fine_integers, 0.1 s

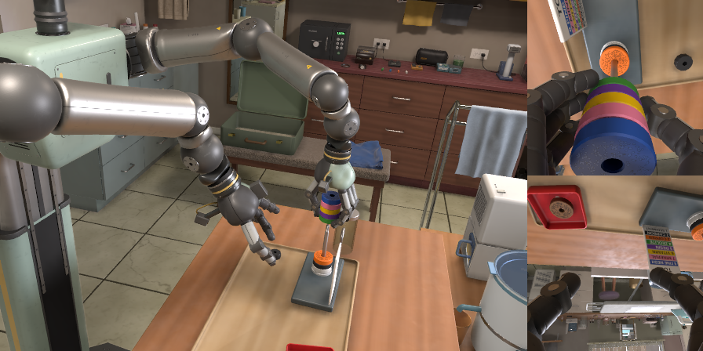R 602 -84 226, 54 19 -82, -34 94 0, 62, tips 0 -41 145, 23 103 129, 0 39 147, -23 102 129. L 673 146 190, 0 3 -100, -99 15 1, 41, tips 0 28 145, 23 -23 146, 0 -30 147, -23 -21 145. Base. Camera 830 -825 760, -29 85 -44, 94 35 6
60155,-8417,22578,-4391,25028,1333,6216,0,-4087,14478,2303,10271,12897,0,3899,14659,-2303,10231,12946,67284,14613,19021,-20367,23711,334,4093,0,2841,14485,2303,-2279,14578,0,-3021,14681,-2303,-2136,14505,0,0,0

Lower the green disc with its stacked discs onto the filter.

60164,-8333,22575,-4380,25026,1329,6293,0,-4124,14479,2303,10260,12906,0,3934,14662,-2303,10243,12976,67273,14582,18227,-20342,23704,281,2628,0,1901,14242,2303,-2070,14495,0,-1845,14394,-2303,-2167,14490,14,4,0
